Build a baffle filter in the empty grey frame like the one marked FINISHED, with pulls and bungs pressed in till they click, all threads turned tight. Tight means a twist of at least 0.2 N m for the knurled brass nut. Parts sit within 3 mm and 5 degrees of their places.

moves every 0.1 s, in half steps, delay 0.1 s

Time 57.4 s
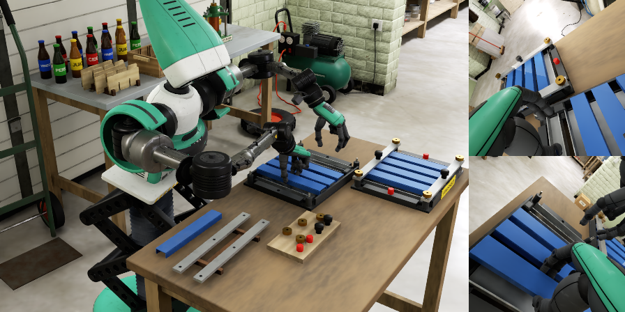C527 R538726650500600500562500578034t515522624i524571625m506570626r490542560l478540555e481674558 L570710673500600500411500545044t514483624i524424626m506424626r490460566l479461560e520674764

Rt500497500i500503500m501503500r500500498l500501499
Rr500501499
R500500500m500502500l500501499
Rl500500499
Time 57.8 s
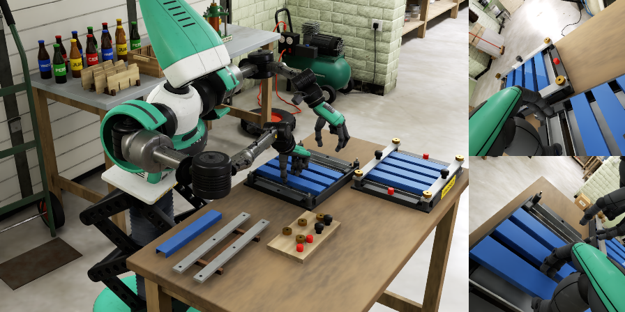C527 R537726650500600500562500578039t516519625i524574625m507573625r490542557l478542552e481674558 L570710673500600500411500545044t514483624i524424626m506424626r490460566l479461560e520674764

R500498500m500502500
R500488500
R500472500t499503500i499498500m499500500r500498510l501497508
R499446498500504500500t500509499i499496500m499495499r500498509l501498507
R500424491500510500500t501519496i499492498m499490497r500500504l501499503e492458493
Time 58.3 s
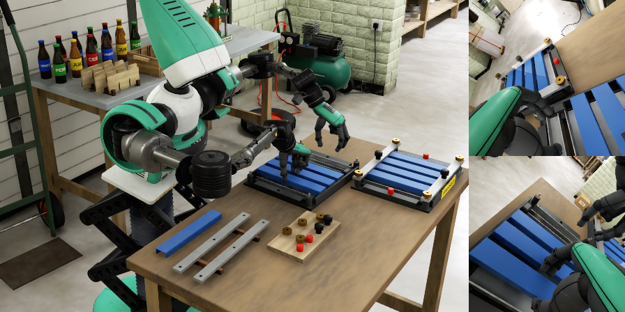C527 R538723650500600500562500578040t515519625i524573625m507574625r490541559l478540554e481673558 L570710673500600500411500545044t514483624i524424626m506424626r490460566l479461560e520674764

R501426463501522502500t499500500i500500501m500499500r500500502l500500502
R505440436501532502500t499494501i500503501m500503501
R506466416500538500500
R507488406500538500500
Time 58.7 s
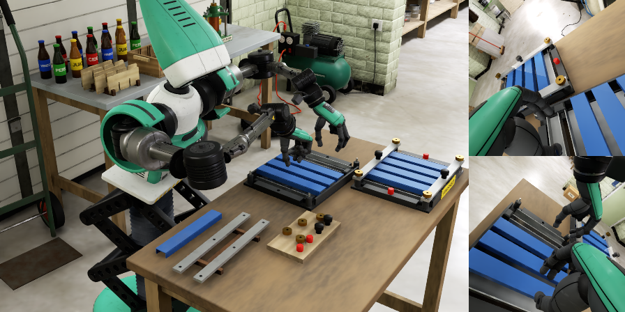C527 R538709642500600500574500568030t515526624i524571626m506570625r490540565l478539559e476665554 L570710673500600500411500545044t514483624i524424626m506424626r490460566l479461560e520674764

R507500401500538500500e445494459
R507500401498538501500
R509498401498538501500
R508500403500538500500
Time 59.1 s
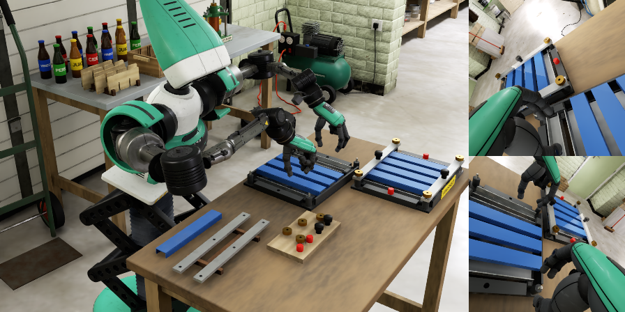C527 R540707621500600500590500543034t515523624i523572626m506571625r490540566l478539560e464664545 L570710673500600500411500545044t514483624i524424626m506424626r490460566l479461560e520674764

R507500401500538500500
R507500401498536501500e456500480
R507500401498538501500e460498485
R508498403500538500500e464500487
